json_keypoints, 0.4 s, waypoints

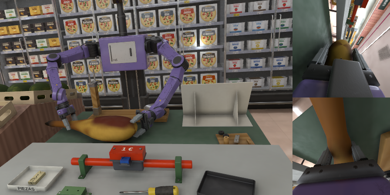R 532 -255 840, 9 29 -95, -95 30 0, 59. L 643 166 870, 87 -48 -13, 11 -7 99, 78. Base. Camera 1750 456 1383, -94 -18 -29, -16 98 -9
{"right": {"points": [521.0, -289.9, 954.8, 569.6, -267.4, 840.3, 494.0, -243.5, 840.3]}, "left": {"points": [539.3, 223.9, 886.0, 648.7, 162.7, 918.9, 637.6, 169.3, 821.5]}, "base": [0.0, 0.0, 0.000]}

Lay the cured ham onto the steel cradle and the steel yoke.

{"right": {"points": [523.6, -288.2, 952.7, 566.8, -261.5, 838.4, 498.9, -242.4, 839.0]}, "left": {"points": [540.1, 212.9, 883.4, 648.9, 150.5, 915.1, 637.5, 157.1, 819.0]}, "base": [-0.1, 0.0, 0.000]}
